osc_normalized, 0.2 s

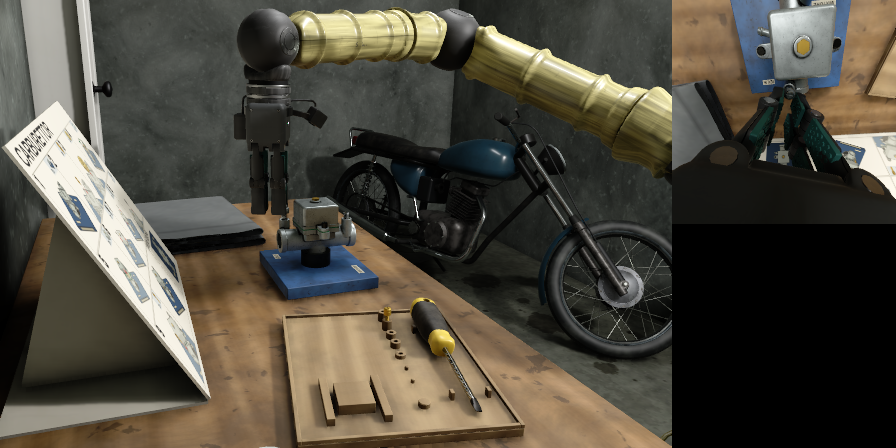R 776 -224 940, 1 1 -100, 10 99 1, 13. Camera 746 655 1164, -8 -96 -28, -100 8 1

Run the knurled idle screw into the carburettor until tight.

[0.004, 0.006, -0.002, -0.002, 0.001, 0.039, 0.68]
